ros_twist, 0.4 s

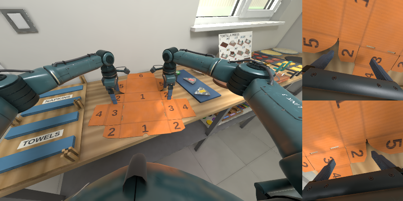R 585 -156 48, -3 -2 -100, 100 -2 -3, 110. L 582 143 47, -2 -1 -100, -100 -3 2, 110. Base. Camera 112 -9 416, 74 -8 -67, -11 -99 0

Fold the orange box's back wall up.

right_twist: {linear: {x: -0.002, y: -0.002, z: -0.004}, angular: {x: 0.00, y: 0.00, z: 0.00}}
right_gripper: {position: 0.110}
left_twist: {linear: {x: 0.000, y: 0.000, z: -0.001}, angular: {x: 0.00, y: 0.00, z: 0.00}}
left_gripper: {position: 0.110}
cmd_vel: {linear: {x: 0.000, y: 0.000}, angular: {z: 0.000}}
